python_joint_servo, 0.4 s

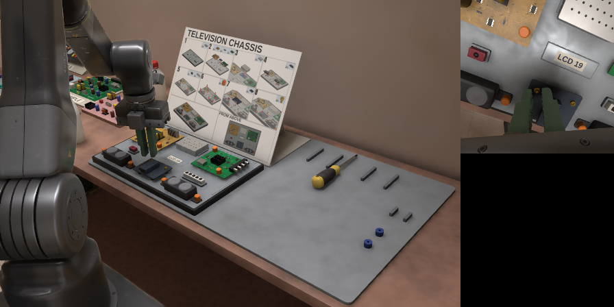R joints -42 42 94 0 44 14, 450 259 766, 0 0 -100, 46 -89 0, 11. Torso joints 351. Base. Camera -167 -620 1355, 61 61 -50, 68 -73 -7
arm.servo_j([-0.724, 0.730, 1.647, 0.006, 0.762, 0.241])
arm.gripper.move(0.011)
torso.move(0.351)
base.move(0.000, 0.000, 0.000)

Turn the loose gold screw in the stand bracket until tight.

arm.servo_j([-0.725, 0.754, 1.647, 0.004, 0.745, -0.705])
